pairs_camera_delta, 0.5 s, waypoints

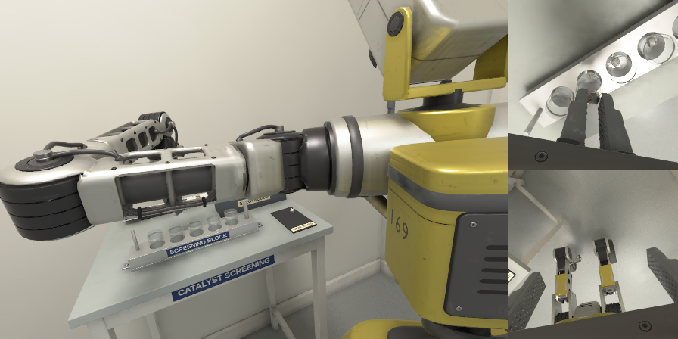R 439 -156 618, 11 96 27, 98 -6 -19, 110. L -203 99 580, 11 96 27, 92 0 -40, 13. Base. Camera 346, -11 -96 -27

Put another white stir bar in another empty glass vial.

R: position x=+0 y=+0 z=+0 | L: position x=-50 y=+45 z=-16 rotation rx=-0.1 ry=+0.0 rz=+0.3 grip=-1 | base forward=+0 left=+0 turn_left=+0.0
